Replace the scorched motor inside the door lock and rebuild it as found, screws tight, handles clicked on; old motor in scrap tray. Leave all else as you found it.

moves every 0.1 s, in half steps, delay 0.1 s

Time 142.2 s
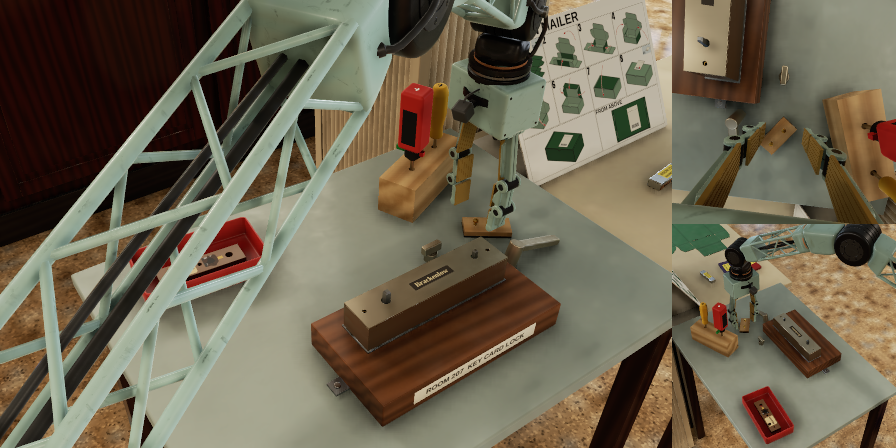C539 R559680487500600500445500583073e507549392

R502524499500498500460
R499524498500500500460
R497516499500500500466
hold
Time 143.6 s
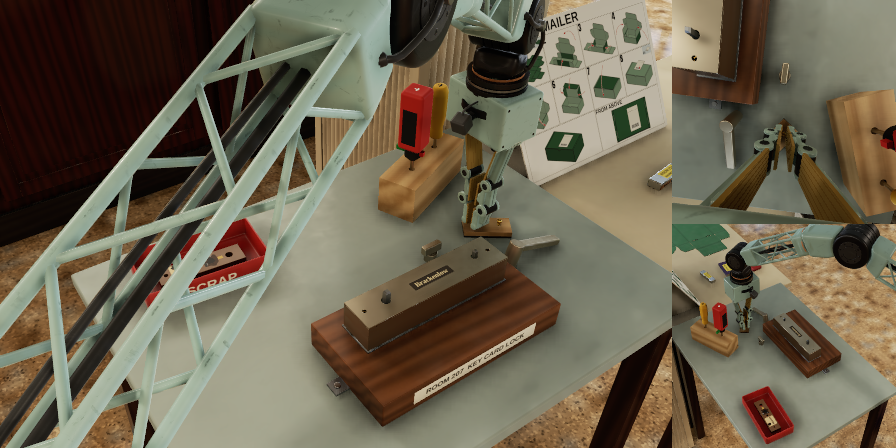C539 R559685487500600500444500583008e507552392

R500492500
R500476500
R500450500
R500424500
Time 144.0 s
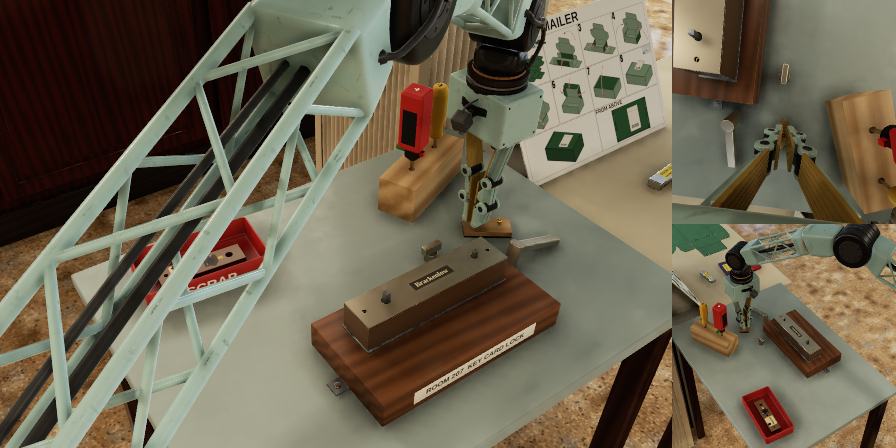C539 R559683487500600500444500583007e507551392

R497406495
R491400487
R476414465
R459442443
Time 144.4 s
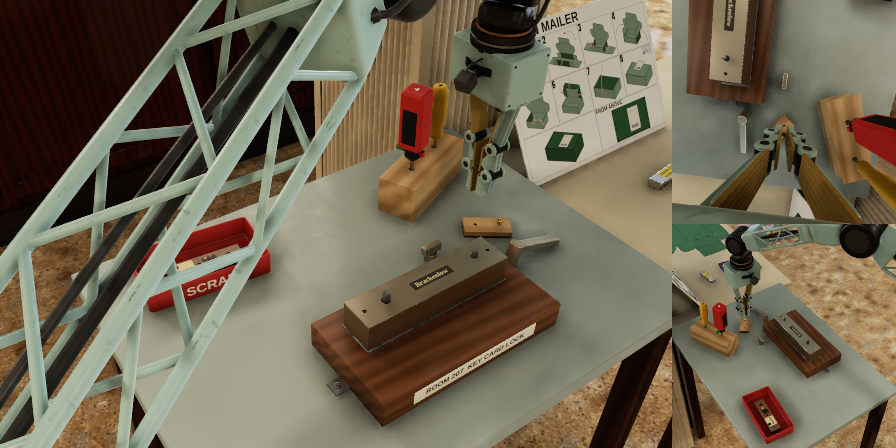C539 R558665486501600501444500583007e505539388

R446470423
R440486415
R438496412
R438500412
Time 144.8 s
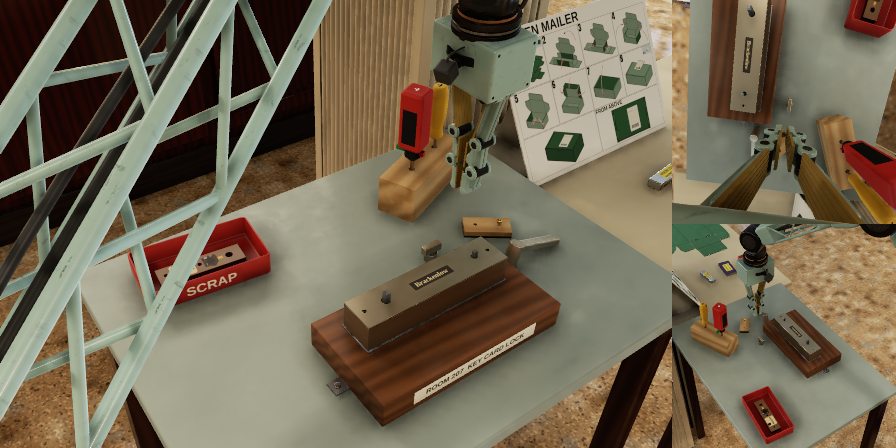C539 R548656471501600502444499583007e498516378

R439500413
R437500414
R436500413
R436500413
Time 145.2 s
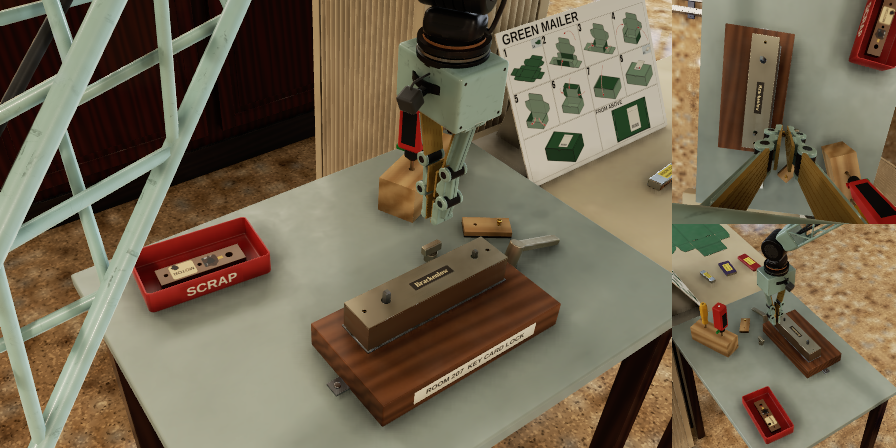C539 R535656453501600502444499583007e491500368

R439500413
R439500413
R440502415
R440506415
